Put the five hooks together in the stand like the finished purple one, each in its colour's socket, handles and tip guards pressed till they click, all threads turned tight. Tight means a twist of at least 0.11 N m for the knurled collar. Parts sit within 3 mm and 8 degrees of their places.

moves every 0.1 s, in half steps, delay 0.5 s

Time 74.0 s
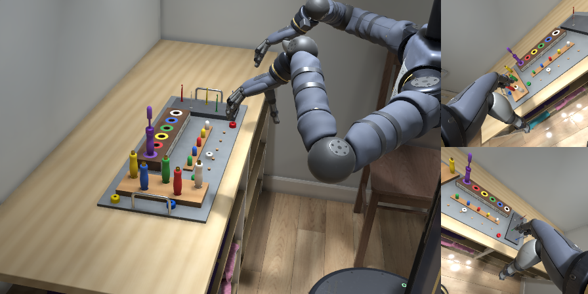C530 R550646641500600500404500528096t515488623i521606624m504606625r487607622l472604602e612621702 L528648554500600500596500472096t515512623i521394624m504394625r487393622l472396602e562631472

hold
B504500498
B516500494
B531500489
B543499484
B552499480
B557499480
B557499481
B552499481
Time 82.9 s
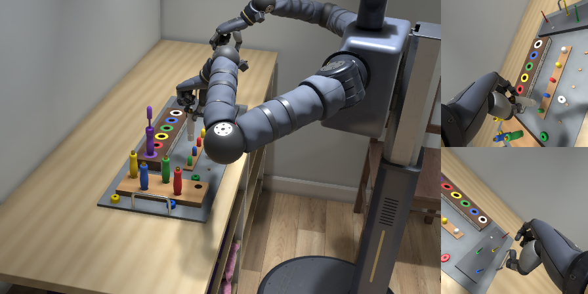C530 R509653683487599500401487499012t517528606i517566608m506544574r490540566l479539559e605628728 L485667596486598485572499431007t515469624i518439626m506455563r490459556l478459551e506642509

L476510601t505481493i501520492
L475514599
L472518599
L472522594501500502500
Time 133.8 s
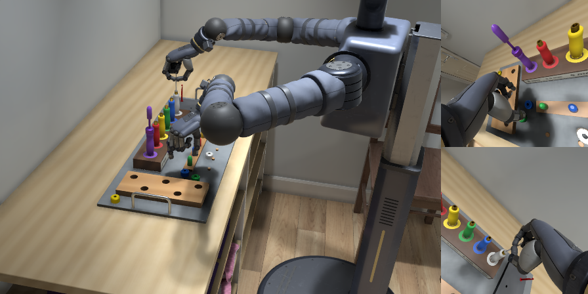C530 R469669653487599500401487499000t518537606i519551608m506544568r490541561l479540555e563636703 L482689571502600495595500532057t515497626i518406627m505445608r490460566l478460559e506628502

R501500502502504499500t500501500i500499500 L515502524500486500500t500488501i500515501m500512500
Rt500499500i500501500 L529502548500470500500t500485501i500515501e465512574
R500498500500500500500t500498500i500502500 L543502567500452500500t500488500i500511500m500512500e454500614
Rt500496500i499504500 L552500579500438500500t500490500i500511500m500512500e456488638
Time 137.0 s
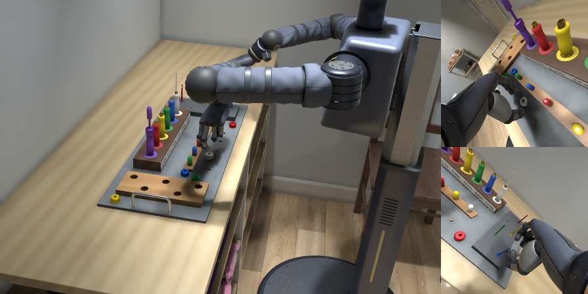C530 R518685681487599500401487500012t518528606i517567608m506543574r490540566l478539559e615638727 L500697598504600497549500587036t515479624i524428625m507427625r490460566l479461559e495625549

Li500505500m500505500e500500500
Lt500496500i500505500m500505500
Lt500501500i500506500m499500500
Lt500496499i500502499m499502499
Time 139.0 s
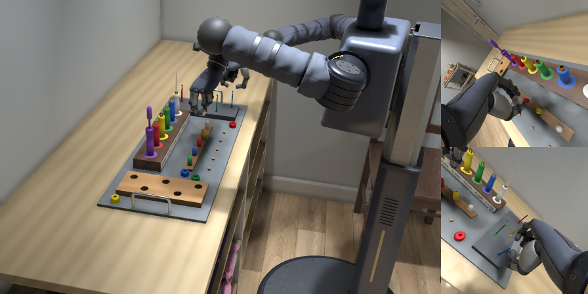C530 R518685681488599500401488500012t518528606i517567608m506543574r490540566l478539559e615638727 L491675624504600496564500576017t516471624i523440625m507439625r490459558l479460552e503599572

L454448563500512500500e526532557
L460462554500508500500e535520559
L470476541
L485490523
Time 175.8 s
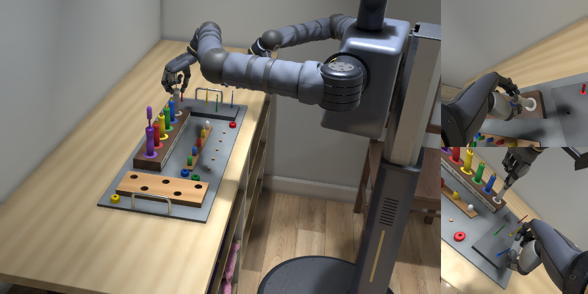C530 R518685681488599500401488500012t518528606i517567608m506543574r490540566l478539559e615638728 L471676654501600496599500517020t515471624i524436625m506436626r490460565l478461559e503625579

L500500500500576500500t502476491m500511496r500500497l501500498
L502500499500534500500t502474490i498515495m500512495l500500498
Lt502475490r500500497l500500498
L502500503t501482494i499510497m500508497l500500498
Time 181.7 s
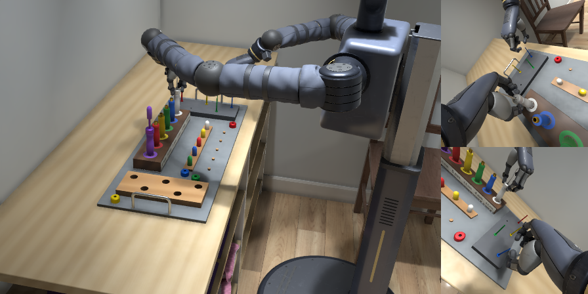C530 R518685681488599500401488500012t518528606i517567608m506543574r490540566l478539559e615638728 L471676654497600502444500417024t516473624i524433625m506434625r490458560l479461554e500631571

L505498497500426500500r500501501l500500502
L506498498501420502500r500501501
L504498502501420502500r500501501l500500501e489472451
L502498503502420499500e493472476
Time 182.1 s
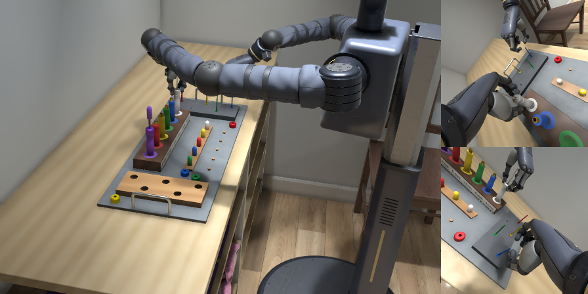C530 R518685682488599500401488500012t518528606i517567608m506543574r490540566l478539559e615638728 L471676654497600501450500413025t515473624i524433625m507433625r490459564l478461557e500631568

L500500503500420497500r500500501e500506493
L496500501502430499500e503530505
L496500501500460500500
L497500500500486500500
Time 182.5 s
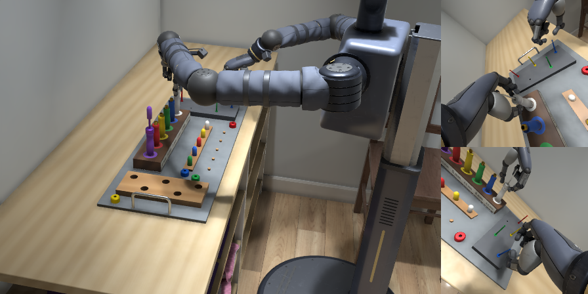C530 R518685681488599500401488500012t518528606i517567608m506543574r490540566l478539559e615638728 L471676653495600499506500400025t515473624i524433625m507433625r490460565l478461559e496629554

hold
hold
Lt500496500i500505500m500505500
L502500499500504500500
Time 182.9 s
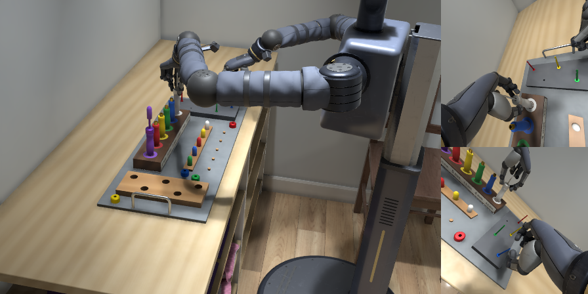C530 R518685681488599500401488500012t518528606i517567608m506543574r490540566l478539559e615638728 L471676654497600498550500414025t515474624i524433625m507433625r490460566l479461559e496631554

Lt500501500i500505500m500506500
L501500502500504500500t500496499i499501499m500501499r500500499
L500500500500506500500t501484496i498506498m499506497r500500497l500500498
L499500498500508500500t502473491i498510496m499510495l501500497
L497500500500518500500t503472489i498512495m499511494r500500497
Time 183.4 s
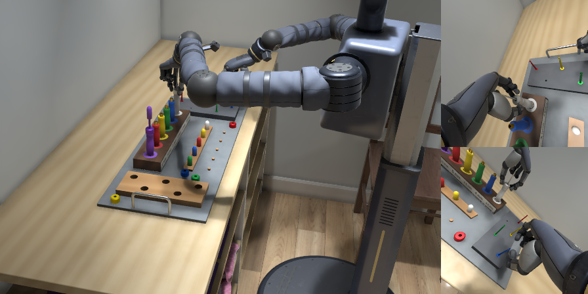C530 R518685681488599500401488500012t518528606i517567608m506543574r490540566l478539559e615638728 L471676654497600498551500414022t515473624i524436625m507435626r490460566l479461559e496631554

L497500500500546500500t503472489i498515495m500513494r500500497l501499497
L500500500500570500500t503474490r500500497
L500500500500566500500t500482494i499512497m500508497r500500497l500500498
L503500500500538500500t497481493i499514495r500500497l500500498e503502510
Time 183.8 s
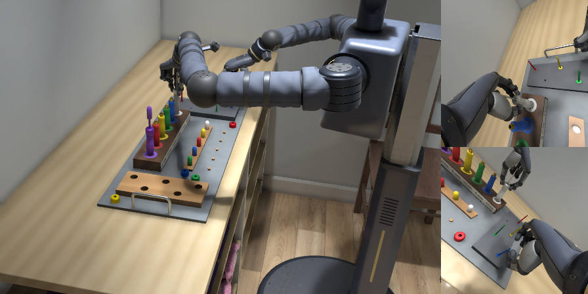C530 R518685681488599500401488500012t518528606i517567608m506543574r490540566l478539559e615638728 L471676654497600498547500412017t515470624i523438625m506438625r490460564l478461558e496631553

Lt495478492i498516495m499507497l500500498
Lt495475490i497517494m500508496r500499497l500499498
Lt495474489l500499498
Lt497484495i499510497m500505498r500500499l500500499
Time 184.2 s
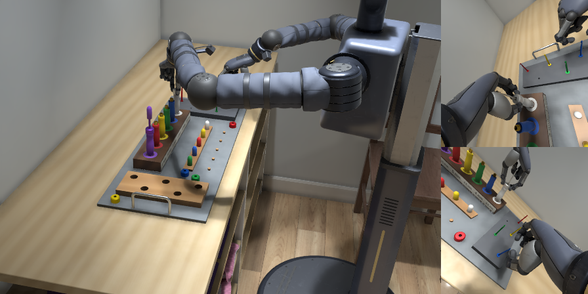C530 R518685681488599500401488500012t518528606i517567608m506543574r490540566l478539559e615638728 L470676653497600499512500401015t519468624i523436625m506441624r490460561l479460555e497634555

Lt500497500i500502500m500501500r500501501l500501501
Lt500501500i500499500m500499500
Lt500503500i500497500m500497500
Lt500503500i500497500m500497500
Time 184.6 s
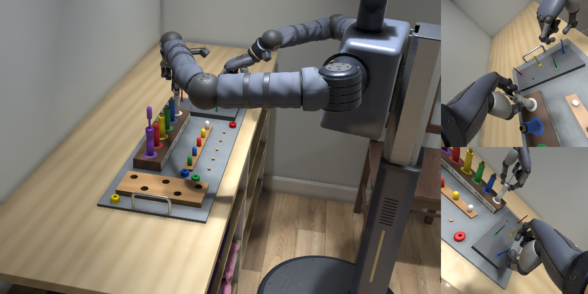C530 R518685681488599500401488500012t518528606i517567608m506543574r490540566l478539559e615638728 L470676654496600500502500400014t519468624i524437625m505441624r490459558l479460552e497633555

Li500498500
Lt500501500
hold
hold
hold
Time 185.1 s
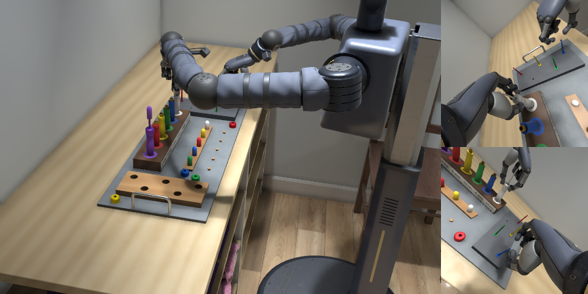C530 R518685681488599500401488500012t518528606i517567608m506543574r490540566l478539559e615638728 L471676654496600500502500400019t520471624i524434626m505439624r491460558l478460553e497633555

L503498500500472500500t500501500i500498500m500498500
L503498500500442500500
L502498499500432500500t499502500m500497500r500500502l501500502
L500498500500436500500t497502500m501496500l500500503
L498498501500460500500t496502501m501497501r500499504
L498500501500486500500m501498501r500500504l500500502
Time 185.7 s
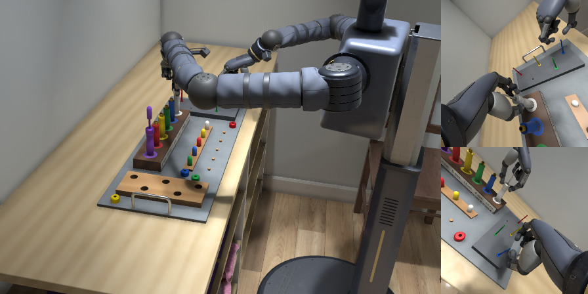C530 R518685681488599500401488500012t518528606i517567608m506543574r490540566l478539559e615638728 L471676654497600499510500401023t520472624i524432626m505437624r491460558l478460553e497633554

Lt498500500m501499501r500501503
Lr500500502l500500502
Lm500499500r500500502l500500502
hold
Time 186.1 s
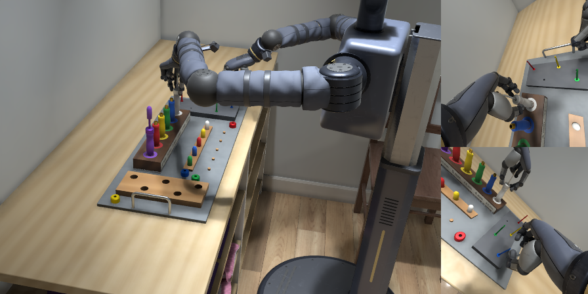C530 R518685681488599500401488500012t518528606i517567608m506543574r490540566l478539559e615638728 L471676654497600498550500414028t517475624i524431626m506433625r491460561l478461555e496630554

L501500502t499495500i499506500m500506500r499500502l501500502
L503500500500504500500m500505500
L503500500i500507500m500506500
L503500500500504500500i500502499m500501499
L500500500500506500500t502487496i499506498m500506497r500499498l500500499
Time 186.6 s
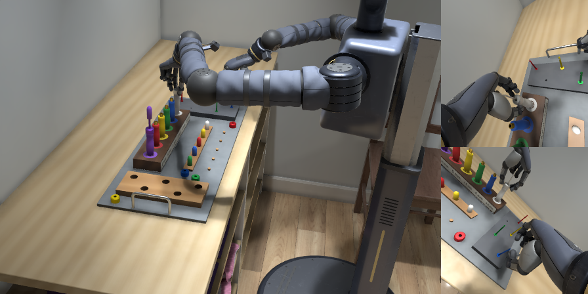C530 R518685681488599500401488500012t518528606i517567608m506543574r490540566l478539559e615638728 L471676654497600498551500414028t516475624i524431626m506432626r491460565l478461558e496630554

L497500500500508500500t503475491i498511496m499511495r500500497l500500497
L497500500500526500500t504468486i498515494m499514493e498488494
L499500498500554500500t504470487r500500497l501500497
L499500498500574500500t504470487i497517494m500514494r500500497
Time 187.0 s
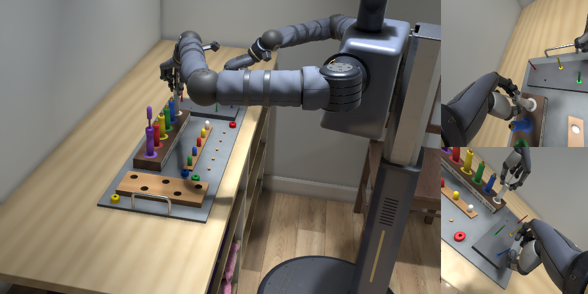C530 R518685681488599500401488500012t518528606i517567608m506543574r490540566l478539559e615638728 L471675654497600498549500413020t514472625i524437626m506437626r490460566l479461559e496630554

L500500500502560499500t500479492i497514495m500510496l501499498
L501500502503528500500t497481493i497514496m500509497r500500497l500499498
Lt494479492i497516495l500500498
Lt494475490i497517494m501509496r500499497l500500498
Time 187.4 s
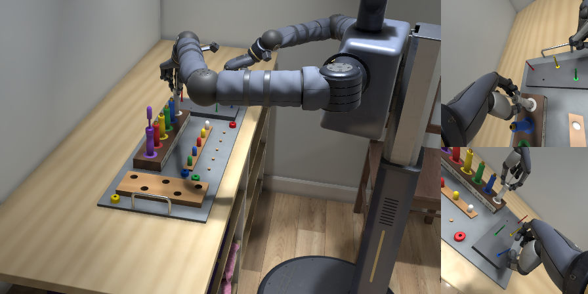C530 R518685681488599500401488500012t518528606i517567608m506543574r490540566l478539559e615638728 L471676653496600498529499404015t517468623i524437625m506438624r490460563l479461556e496629553

Lt496474490
Lt497487496i499508498m500505498r500500499
Lt501500500i501500500m499500500r500501501l500500501
Lt500501500i500498500m499498500
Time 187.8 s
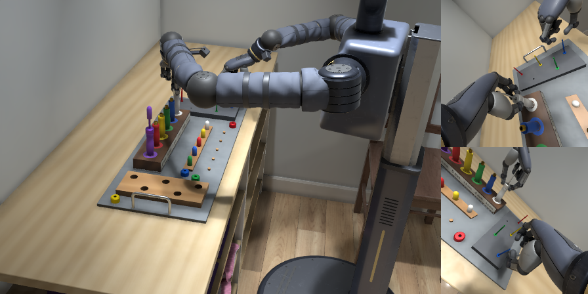C530 R518685681488599500401488500012t518528606i517567608m506543574r490540566l478539559e615638728 L470676654496600500502501400014t521468623i524436625m505441624r490460560l479460554e496632555

Lt500503500i500497500m500497500
Lt499503500i499497500m500496500r500500501
hold
Li500499500
Lt498501500m501498500r500500502l500500502
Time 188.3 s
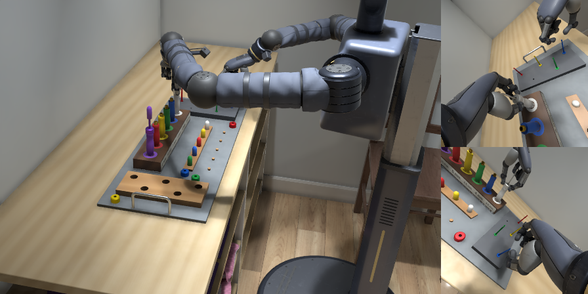C530 R518685681488599500401488500012t518528606i517567608m506543574r490540566l478539559e615638728 L471676654496600500502501400017t521469624i524435626m504440625r490461559l478460553e496632555

Lt496501500m501498500r500499504
Lm501498501
Lt497501501r500499503l500500502
Lr500500502
Lm501499500r500500502
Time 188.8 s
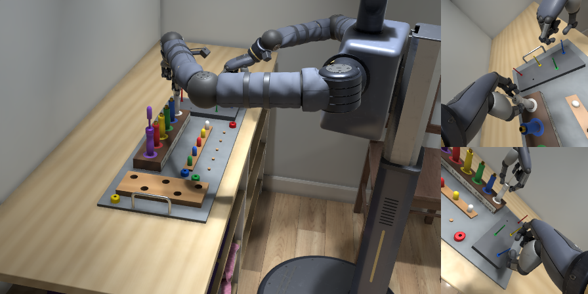C530 R518685681488599500401488500012t518528606i517567608m506543574r490540566l478539559e615638728 L471676654496600500502500400023t520472624i524432626m505436625r490461560l478460554e496632555

L502498499499482498500t499501500i500499500m501498500l500500502
L504498499499454498500
L503498500498438501500m500499500l501501502
L500500500498434501500e498474501
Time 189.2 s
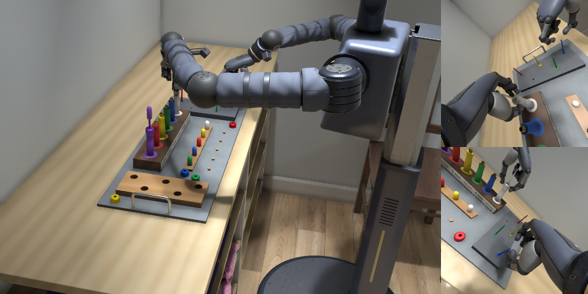C530 R518685681488599500401488500012t518528606i517567608m506543574r490540566l478539559e615638728 L471676654496600500502500400026t516474625i524432626m506433626r490460564l478460557e496632555

L497498500501450502500
L498500501503476500500
hold
hold
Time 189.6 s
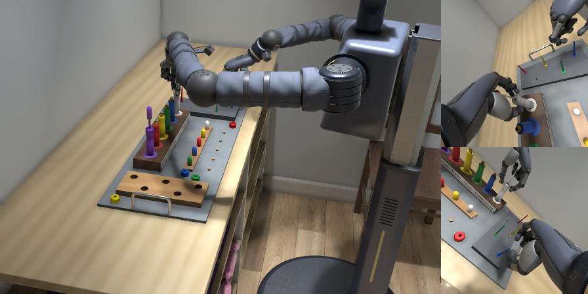C530 R518685681488599500401488500012t518528606i517567608m506543574r490540566l478539559e615638728 L471676654497600498536499407028t515475625i524431626m507432626r490460566l478460559e496629553

Lt500498500i500502500m500501500
L503498500499502498500t500494500i500507500m500505500
L503500500499504498500
L502500499500504500500t500494500i500506500m500506500
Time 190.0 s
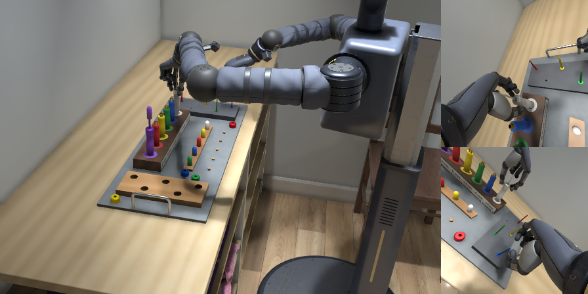C530 R518685681488599500401488500012t518528606i517567608m506543574r490540566l478539559e615638728 L471676654497600499551501414028t515475625i524431626m506432625r490460566l479461559e496627554

L500500500500504500500t501492498i499505499m500503499
L500500500500506500500t502479493i498511496m499509496r500500498l500500498
L497500500500508500500t503470487i497515493m499513493r500500497
L497500500500528500500t502475490i498513495m499510495l501500497e499492496
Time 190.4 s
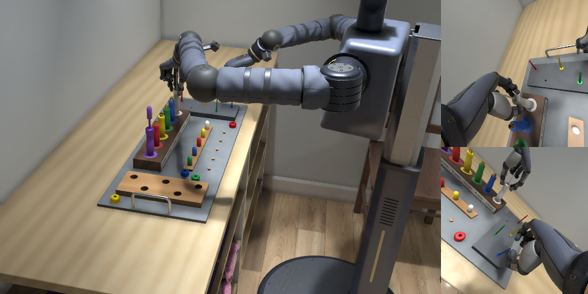C530 R518685681488599500401488500012t518528606i517567608m506543574r490540566l478539559e615638728 L471676654497600498550500413020t515471625i524437626m506435626r490460566l479461559e496627554

L499500498500556500500t502477492m500509496r500500497
L499500498500572500500t502477491r500500497l501499498
L500500500501558502500t499481493i498513495m500507497l500500498
L503500500501528502500t497478492i498515495r500500497l500500498
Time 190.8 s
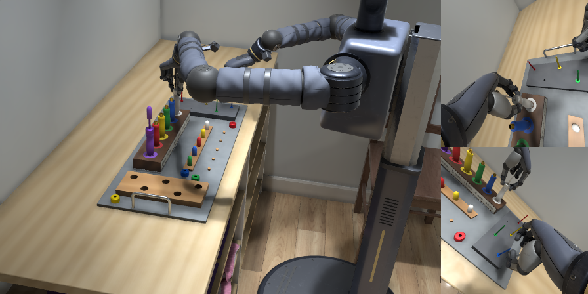C530 R518685681488599500401488500012t518528606i517567608m506543574r490540566l478539559e615638728 L471676654497600498546500411016t515469624i523438626m506438625r490460564l479461558e496628553

Lt495477491i498516494m500506497l500500498
Lt495474489i497517494m501508496r500499497l500499498
Lt496476490i497516494m500507496r500500498
Lt497488497i498508498m500504499r500500499
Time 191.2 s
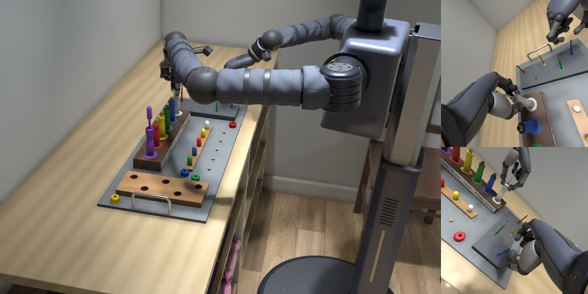C530 R518685681488599500401488500012t518528606i517567608m506543574r490540566l478539559e615638728 L470676653496600500505500400015t520468624i524436626m505440624r490460561l479460555e496630554

Lt500501500i501500500m499500500r500501501l500501501
Lt500502500i500498500m500498500
Lt500503500i500497500m500497500r500500501
Lt500503500i500497500m501497500
hold
Lt500501500m500498500
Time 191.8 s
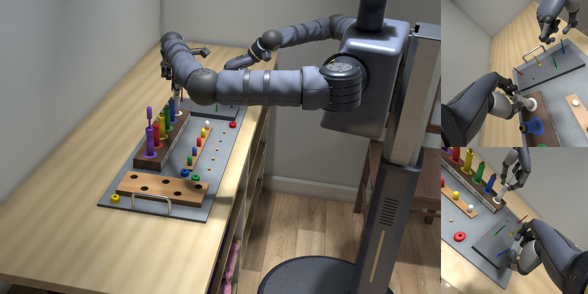C530 R518685681488599500401488500012t518528606i517567608m506543574r490540566l478539559e615638728 L471676653496600500502500400015t520468624i524436626m504440624r491460558l479460553e496630555

Lm500499500
Lt499500500r500500501l500500501
Lt497501500i499500500m501499500r500500502l500500503
Lt496501500m501498501
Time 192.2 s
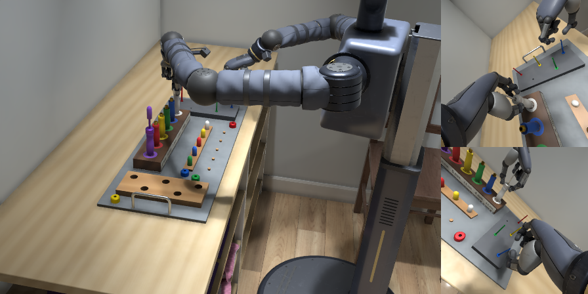C530 R518685681488599500401488500012t518528606i517567608m506543574r490540566l478539559e615638728 L471676654496600500502500400023t520472624i525433626m505436624r491460559l478461554e496630555

Lr500500502l500500503
Ri500499500 Lt498502501m501498501r500500502
R502512499t500505500i501495500 L500492500t499508500i500493500m500492500
R503532498 L500480500r500500502l501500502
R503542498i501495500 L500462500r499500502
R502538499i500495500 L500442500m500498500
